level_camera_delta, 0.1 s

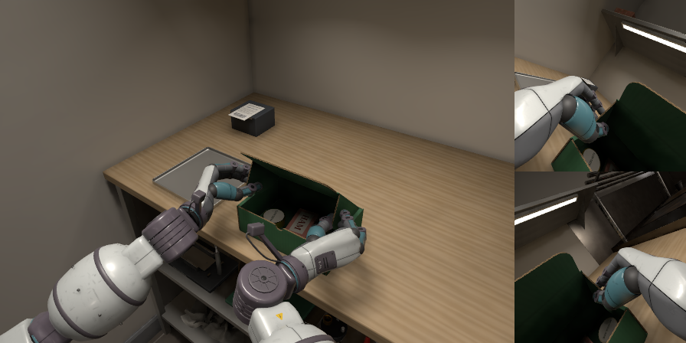R 141 537 594, 25 27 93, 96 -19 -20, 1, tips 24 47 153, 30 71 157, 6 65 153. L -40 534 741, 86 28 42, 38 19 -91, 19, tips 23 -39 153, 30 -80 155, 5 -76 155. Base. Camera 660, -3 56 83, 100 5 0

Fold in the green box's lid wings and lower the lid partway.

R500504502498498500499t500514495i500482493m500500500 L486500486500500500519t498510500i500494499m500490499 B500500500
